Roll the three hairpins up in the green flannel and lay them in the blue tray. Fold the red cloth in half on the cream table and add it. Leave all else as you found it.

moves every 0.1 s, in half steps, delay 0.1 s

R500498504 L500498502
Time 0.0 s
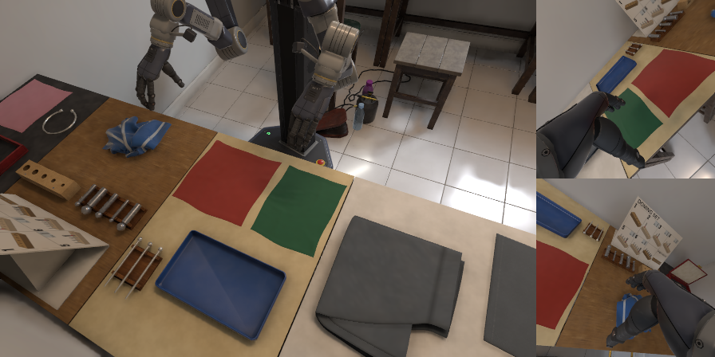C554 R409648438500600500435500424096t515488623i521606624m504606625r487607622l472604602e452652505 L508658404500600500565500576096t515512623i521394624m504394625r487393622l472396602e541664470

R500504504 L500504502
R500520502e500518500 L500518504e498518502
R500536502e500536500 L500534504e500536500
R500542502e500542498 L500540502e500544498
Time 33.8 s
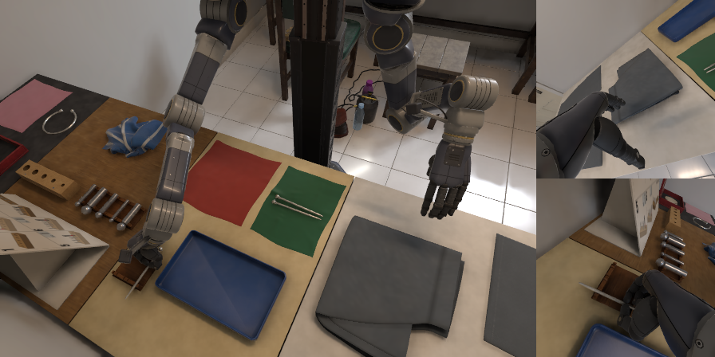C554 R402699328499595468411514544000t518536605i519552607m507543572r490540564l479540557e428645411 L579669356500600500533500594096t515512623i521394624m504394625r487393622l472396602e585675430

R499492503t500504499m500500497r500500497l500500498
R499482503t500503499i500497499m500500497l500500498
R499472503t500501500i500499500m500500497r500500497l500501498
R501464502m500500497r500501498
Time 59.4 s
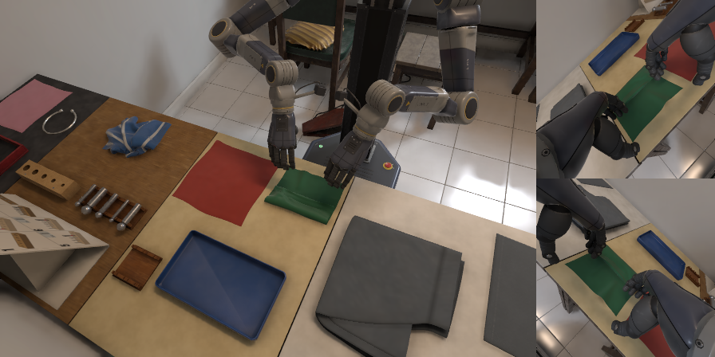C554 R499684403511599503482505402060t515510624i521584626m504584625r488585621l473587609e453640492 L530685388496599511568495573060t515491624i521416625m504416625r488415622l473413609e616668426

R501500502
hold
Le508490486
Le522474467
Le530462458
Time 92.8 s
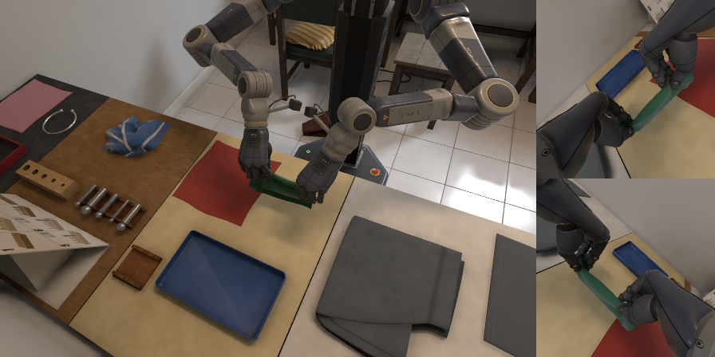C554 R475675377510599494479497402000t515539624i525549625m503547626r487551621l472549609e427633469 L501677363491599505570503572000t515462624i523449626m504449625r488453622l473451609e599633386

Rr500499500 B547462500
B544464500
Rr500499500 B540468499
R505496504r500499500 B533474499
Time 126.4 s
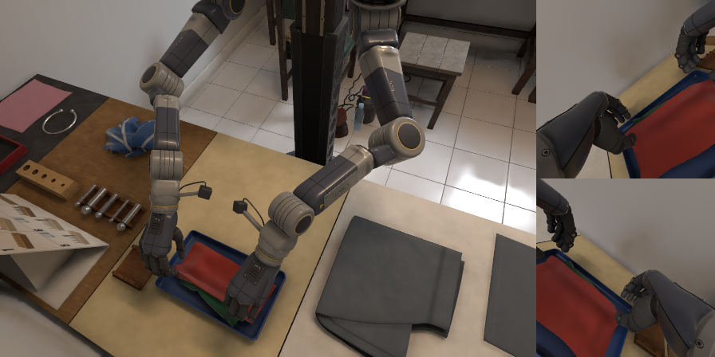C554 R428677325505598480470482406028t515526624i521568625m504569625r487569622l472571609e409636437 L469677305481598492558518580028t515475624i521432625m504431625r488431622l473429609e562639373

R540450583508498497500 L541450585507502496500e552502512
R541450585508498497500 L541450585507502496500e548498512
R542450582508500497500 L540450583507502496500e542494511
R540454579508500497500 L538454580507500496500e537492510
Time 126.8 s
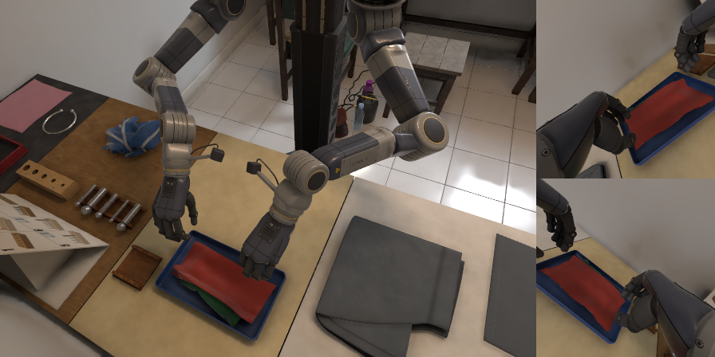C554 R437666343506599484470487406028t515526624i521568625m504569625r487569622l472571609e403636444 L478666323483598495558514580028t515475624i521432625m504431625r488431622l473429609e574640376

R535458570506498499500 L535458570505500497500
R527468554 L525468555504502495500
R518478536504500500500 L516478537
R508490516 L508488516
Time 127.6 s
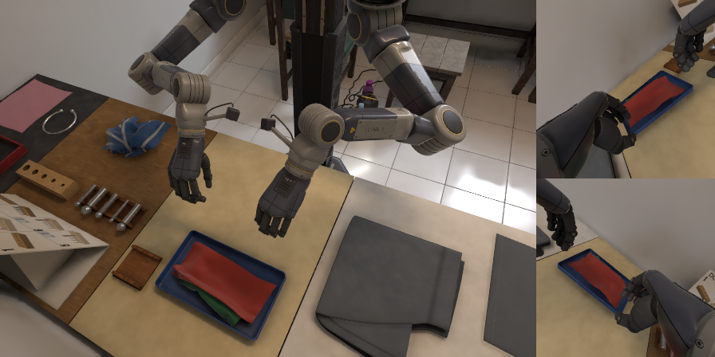C554 R445658358507599488470491405028t515526624i521568625m504569625r487569622l472571609e401635447 L486658337486599499559509580028t515475624i521432625m504431625r488431622l473429609e579638378

hold
R499498503
hold
L499498503
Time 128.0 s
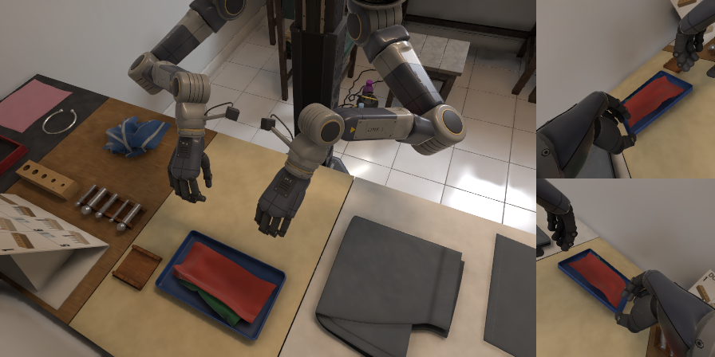C554 R445657358507599489470491405028t515526624i521568625m504569625r487569622l472571609e401635447 L486658337486599499559509580028t515475624i521432625m504431625r488431622l473429609e579638378

hold
L499498503
hold
hold
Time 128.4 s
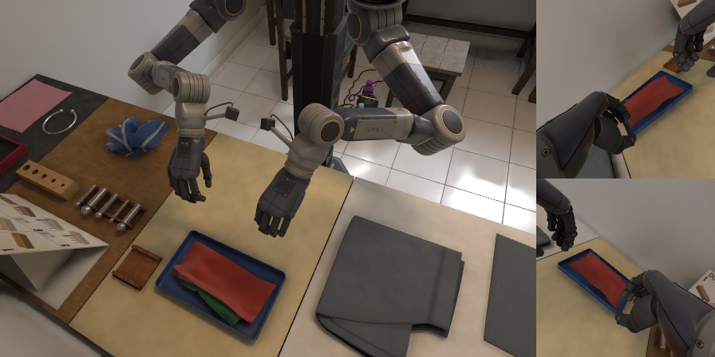C554 R445657358507599489470491405028t515526624i521568625m504569625r487569622l472571609e401635447 L485658337486599499559509580028t515475624i521432625m504431625r488431622l473429609e579638378

done
